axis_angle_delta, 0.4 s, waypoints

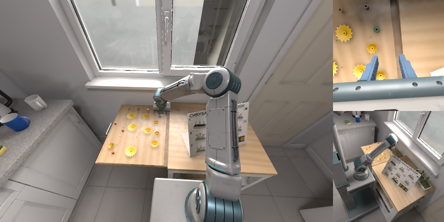R 603 211 129, 30 -2 -95, -3 -100 1, 42. Base. Head 3 46. Camera 4 155 768, 70 3 -72, 5 -100 0

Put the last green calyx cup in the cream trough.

position: 9.4 4.1 -7.9; rotation: 0.07 0.02 1.00 6.8
base: 0.0 0.0 0.0
